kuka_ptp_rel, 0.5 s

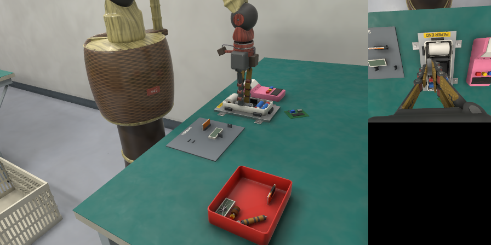R joints -19 18 52 81 0 30 -1, 533 175 56, -1 0 -100, -34 94 0, 12. Torso joints 294. Base. Camera 1178 -499 482, -74 48 -48, 58 81 -9

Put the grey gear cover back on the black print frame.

PTP_REL {A1 0.02, A2 -0.49, A3 0.09, A4 0.41, A5 0.00, A6 -0.10, A7 -0.01}
GRIP(27.0)
